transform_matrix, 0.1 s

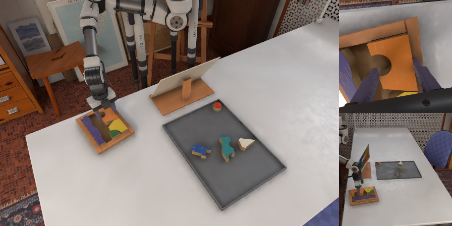R 452 -429 39, 0 1 -100, -28 96 0, 62. Base. Camera 1191 -417 852, -60 24 -77, 38 93 -1
matrix: -0.959 -0.283 0.003 0.452 -0.283 0.959 0.006 -0.429 -0.004 0.005 -1.000 0.039; gripper: 0.062
base: 0.000 0.000 0.000

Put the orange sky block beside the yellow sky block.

matrix: -0.959 -0.283 0.003 0.452 -0.283 0.959 0.006 -0.428 -0.004 0.005 -1.000 0.038; gripper: 0.077
